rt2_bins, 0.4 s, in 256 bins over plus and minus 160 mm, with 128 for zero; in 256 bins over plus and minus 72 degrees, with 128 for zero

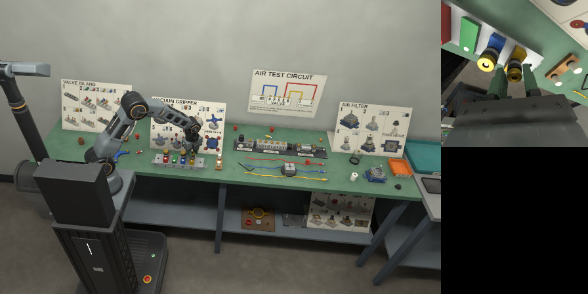R 325 -381 100, 0 0 -100, 65 -76 0, 31. Base. Camera -922 -566 1323, 73 2 -68, 8 -100 5

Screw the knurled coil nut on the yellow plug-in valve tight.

0 128 128 128 128 128 218 171 128 128 128
